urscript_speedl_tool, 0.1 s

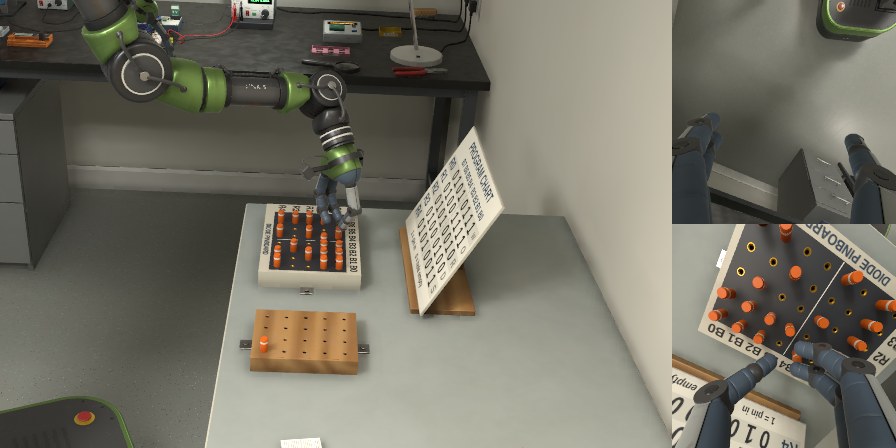R 45 811 1527, 0 100 0, -59 0 81, 15, tips 0 -16 144, 12 19 146, -12 13 145. L -454 757 2270, 0 100 0, -91 0 -41, 126, tips 0 75 145, 12 -74 147, -12 -74 147. Base. Camera 895, 2 47 88, 100 -5 0

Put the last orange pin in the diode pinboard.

speedl(in_tool([0.195, -0.141, -0.011, 0.00, 0.00, 0.00]), a=5) # right
rq_move(218) # right
set_thumb([0.000, 0.000, 0.000]) # right
set_index([0.000, 0.000, 0.000]) # right
set_middle([0.000, 0.005, 0.012]) # right
speedl(in_tool([0.000, 0.000, 0.000, 0.00, 0.00, 0.00]), a=5) # left
rq_move(0) # left
set_thumb([0.000, 0.000, 0.000]) # left
set_index([0.000, 0.000, 0.000]) # left
set_middle([0.000, 0.000, 0.000]) # left
set_base([0.000, 0.000, 0.00])
